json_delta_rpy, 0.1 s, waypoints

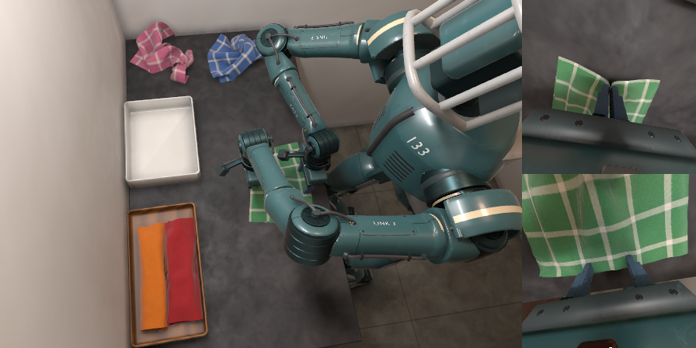R 254 -61 15, 6 0 -100, 3 -100 0, 59. L 401 -63 50, -4 0 -100, 0 -100 0, 5. Camera 511 372 1063, -12 -40 -91, -99 15 6

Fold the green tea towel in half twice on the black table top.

{"right": {"position": {"x": -0.1, "y": -0.1, "z": -4.0}, "rotation": {"roll": 0.3, "pitch": -0.4, "yaw": 0.0}}, "left": {"position": {"x": 0.0, "y": 0.0, "z": 1.0}, "rotation": {"roll": 0.0, "pitch": -0.2, "yaw": -0.2}, "grip": 0.06}}
